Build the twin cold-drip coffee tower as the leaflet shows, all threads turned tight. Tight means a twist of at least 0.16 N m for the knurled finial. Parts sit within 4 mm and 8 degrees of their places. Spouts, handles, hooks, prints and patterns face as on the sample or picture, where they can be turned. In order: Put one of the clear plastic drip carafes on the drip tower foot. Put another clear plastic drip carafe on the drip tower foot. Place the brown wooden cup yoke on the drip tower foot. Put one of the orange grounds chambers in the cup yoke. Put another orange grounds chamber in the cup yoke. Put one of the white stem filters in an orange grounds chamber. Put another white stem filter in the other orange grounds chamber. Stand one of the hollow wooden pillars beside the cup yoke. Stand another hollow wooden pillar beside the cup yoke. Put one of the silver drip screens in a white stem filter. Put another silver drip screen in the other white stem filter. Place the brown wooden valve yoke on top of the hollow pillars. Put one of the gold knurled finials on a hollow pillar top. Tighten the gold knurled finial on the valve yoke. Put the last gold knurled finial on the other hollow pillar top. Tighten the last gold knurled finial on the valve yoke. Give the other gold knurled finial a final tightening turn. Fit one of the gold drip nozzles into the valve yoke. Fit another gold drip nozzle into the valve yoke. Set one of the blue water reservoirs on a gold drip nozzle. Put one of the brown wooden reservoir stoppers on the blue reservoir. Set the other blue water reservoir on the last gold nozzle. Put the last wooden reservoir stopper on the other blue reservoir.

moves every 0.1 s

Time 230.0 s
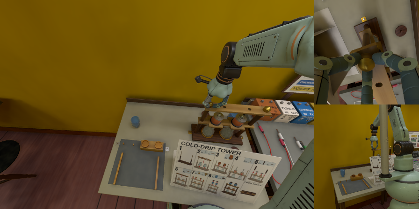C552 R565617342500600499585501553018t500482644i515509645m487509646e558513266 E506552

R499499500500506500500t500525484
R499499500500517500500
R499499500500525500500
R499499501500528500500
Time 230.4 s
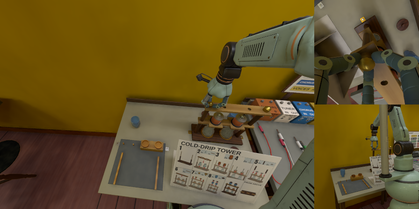C552 R565617342500600499594501533018t500482644i517507645m490511645e558513266 E506552

R499499501500522500500i464484472m530476471
R499499502501511500500
Ri462488472m526473472
hold
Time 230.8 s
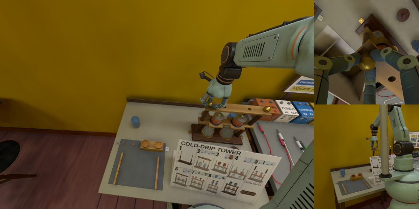C552 R565617342500600500599501515018t500482644i518504645m492513645e558513266 E506552

R499499502500501500500i461489472m525471472
Rt500514493i479492489m516485488
Rt500499500i500499500m501500500
Rt500498500i502501500m498501500
Rt500496500i502502500m497501500
hold
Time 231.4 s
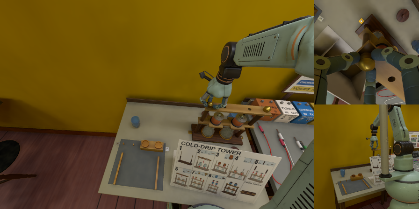C552 R565617342500600500599500514025t500479644i521506645m489515646e558513266 E506552

hold
Rt500501500
Rt500502500m500499499
hold
hold
Rt500501500m501499499
hold
Rt500502500
Rt500502499
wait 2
Rt500494501i504505501m489502501
Rt500491502i504507501m486503501
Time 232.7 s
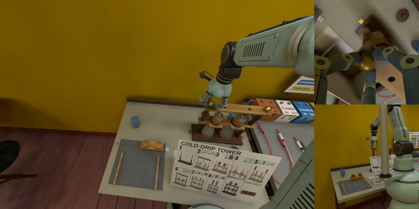C552 R565617342500600500599500514027t500479644i522507645m487515645e558513266 E506552

Rt500490502i504507501m485501501
Rt500494501m492499501
Rm497498501
Ri501502500
hold
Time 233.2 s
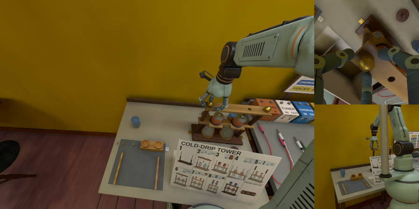C552 R565617342500600500599500514044t500470646i526514646m474516647e558513266 E506552

hold
Rt500504500i496498500m504497500
hold
Rm504497500
Rt500504500i496498500m504497500
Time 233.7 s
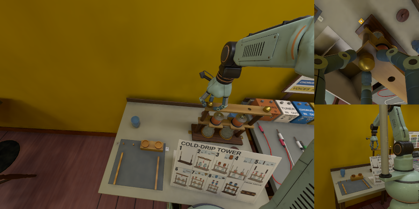C552 R565617342500600500599500514036t500474646i523513646m477513647e558513266 E506552

Rt500504500i496498500m504498500
Rm504498500
Rt500504500i496498500m504498500
Rt500504500i496498500m504498500
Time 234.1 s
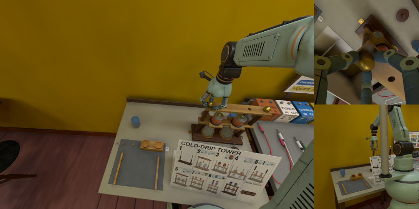C552 R565617342500600500599500514027t500478646i518511646m481511647e558513266 E506552

Rt500504500i496498500m504498500
Rt500504500i496498500m504498500
Rt500499500i501500500m504497500
Rt500501499i499499499m502499499
Rt500513494i484490491m516491491
Rt500525487i470483479m528484479
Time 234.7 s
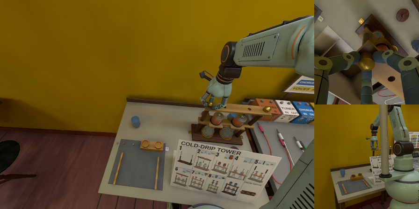C552 R565617342500600500599500514021t500480646i517509646m485509646e558513266 E506552

Rt500525486i469483478m529483478
Rt500522488i473484481m526485481
Rt500524486i469483477m529484478
Rt500526484i466481473m532482474
Rt500529481i464479469m534480470
R500499501
R500499501500505500500
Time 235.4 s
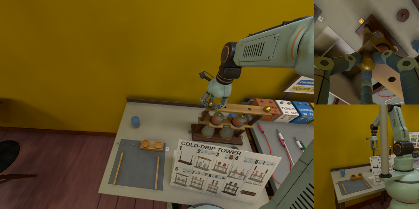C552 R565617342500600500599500514018t500483645i516509646m486508645e558513266 E506552

R500499501500513500500t500528482m534481471
R500499501500519500500
R500499501500521500500
R500499501500517500500i462482469m532478471
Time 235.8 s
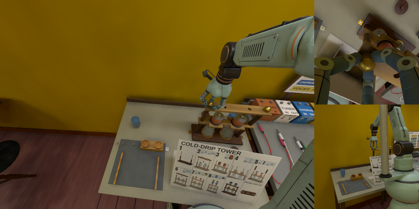C552 R565617342500600500599500490018t500483645i517506646m488511645e558513266 E506552

Rt500526484i463485473m530478474
R500499500500502500500t500520489i469490480m523480481
Rt500521488i468491479m524479480
Rt500524486i465489475m527477476
Rt500527483i462487471m530475472
Rt501528482i460487469m531474470
R500498500
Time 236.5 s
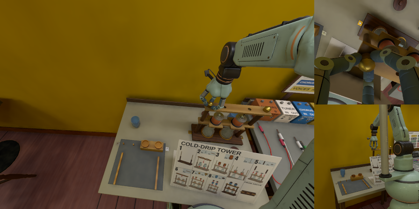C552 R565617342500600499599500483018t500483645i517505645m488511645e558513266 E506552

Rm530473470
hold
Rt501528483i460488470
hold
R500498500500502500500t501528482i459489469m530472469
R500498500500511500500
R500498500500519500500
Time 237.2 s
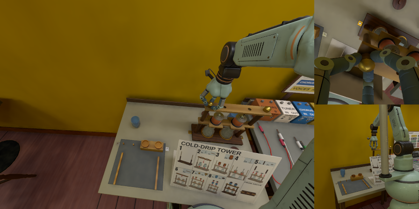C552 R565617342500600499597500476018t500483645i516505645m488511645e558513266 E506552

R500498499500514500500t501527482i459491469m529471469
R500498499500506500500
Rt501527483i458494469m528468469
hold
Rt501521488i464493476m525474476
Rt500507497i488497495m509491495
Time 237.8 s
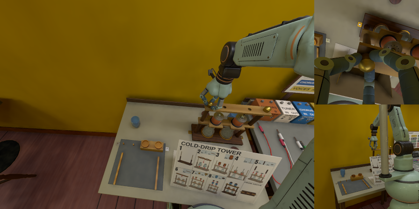C552 R565617342500600499594500465018t500483645i517504645m489513645e558513266 E506552

Rt500499500i501500500m499500500
Rt500497500i502502500m497501500
Rt500496500i503503500m495502500
Rt500489500i508509500m487504500
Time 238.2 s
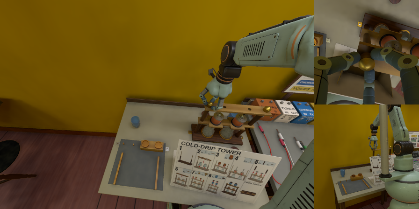C552 R565617342500600499593500464026t500479645i521505646m485514646e558513266 E506552

Rt500488501i509510500m488502501
Rt500493501i506509501
Ri502505501m496499501
Ri499502500
Rm499499500
